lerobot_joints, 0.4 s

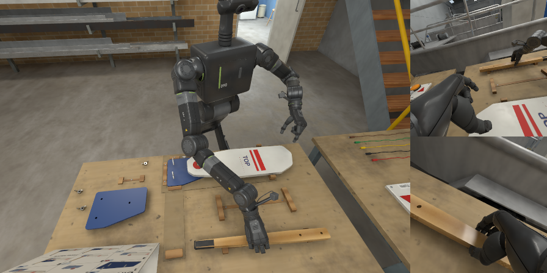R joints 41 12 -27 54 13 -50 45, 651 -193 42, 10 25 -96, 93 -36 0, 29, tips 16 24 124, 22 68 125, 4 67 125, -13 67 121, -28 65 109. L joints -3 58 -15 137 37 -50 52, 362 181 207, 13 -44 -89, -98 10 -20, 49, tips 15 -3 124, 15 -90 125, 6 -43 74, -10 -40 66, -22 -39 60. Torso joints 364. Base. Camera 757 -510 863, -63 34 -70, 47 88 0
{"right_j1.pos": 40.6, "right_j2.pos": 12.1, "right_j3.pos": -27.2, "right_j4.pos": 54.4, "right_j5.pos": 13.4, "right_j6.pos": -50.3, "right_j7.pos": 44.7, "right_grip.pos": 30, "right_thumb_x.pos": 16.4, "right_thumb_y.pos": 23.7, "right_thumb_z.pos": 124.3, "right_index_x.pos": 21.5, "right_index_y.pos": 68.1, "right_index_z.pos": 125.3, "right_middle_x.pos": 4.2, "right_middle_y.pos": 67.5, "right_middle_z.pos": 125.4, "right_ring_x.pos": -12.8, "right_ring_y.pos": 66.7, "right_ring_z.pos": 121.3, "right_little_x.pos": -27.9, "right_little_y.pos": 65.1, "right_little_z.pos": 109.1, "left_j1.pos": -3.2, "left_j2.pos": 57.5, "left_j3.pos": -15.3, "left_j4.pos": 137.2, "left_j5.pos": 37.4, "left_j6.pos": -50.3, "left_j7.pos": 51.7, "left_grip.pos": 51, "left_thumb_x.pos": 14.7, "left_thumb_y.pos": -3.0, "left_thumb_z.pos": 124.4, "left_index_x.pos": 14.8, "left_index_y.pos": -90.3, "left_index_z.pos": 125.3, "left_middle_x.pos": 6.0, "left_middle_y.pos": -43.5, "left_middle_z.pos": 74.0, "left_ring_x.pos": -10.0, "left_ring_y.pos": -40.1, "left_ring_z.pos": 66.4, "left_little_x.pos": -21.5, "left_little_y.pos": -39.1, "left_little_z.pos": 60.1, "t1.pos": 364.2, "forward.pos": 0.0, "left.pos": 0.0, "turn_left.pos": 0.0}

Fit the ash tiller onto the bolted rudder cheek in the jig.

{"right_j1.pos": 40.1, "right_j2.pos": 14.6, "right_j3.pos": -26.6, "right_j4.pos": 63.1, "right_j5.pos": 16.2, "right_j6.pos": -57.2, "right_j7.pos": 42.4, "right_grip.pos": 15, "right_thumb_x.pos": 19.1, "right_thumb_y.pos": 62.8, "right_thumb_z.pos": 107.5, "right_index_x.pos": 20.2, "right_index_y.pos": 45.7, "right_index_z.pos": 117.7, "right_middle_x.pos": 4.7, "right_middle_y.pos": 55.0, "right_middle_z.pos": 121.0, "right_ring_x.pos": -12.4, "right_ring_y.pos": 62.7, "right_ring_z.pos": 120.4, "right_little_x.pos": -27.6, "right_little_y.pos": 62.6, "right_little_z.pos": 108.6, "left_j1.pos": 7.0, "left_j2.pos": 54.6, "left_j3.pos": -28.1, "left_j4.pos": 137.1, "left_j5.pos": 39.2, "left_j6.pos": -50.2, "left_j7.pos": 37.2, "left_grip.pos": 50, "left_thumb_x.pos": 14.6, "left_thumb_y.pos": -3.3, "left_thumb_z.pos": 124.4, "left_index_x.pos": 14.7, "left_index_y.pos": -90.4, "left_index_z.pos": 125.1, "left_middle_x.pos": 6.0, "left_middle_y.pos": -42.9, "left_middle_z.pos": 74.2, "left_ring_x.pos": -10.1, "left_ring_y.pos": -40.1, "left_ring_z.pos": 66.5, "left_little_x.pos": -21.3, "left_little_y.pos": -39.3, "left_little_z.pos": 59.7, "t1.pos": 364.3, "forward.pos": -0.1, "left.pos": 0.0, "turn_left.pos": 0.0}
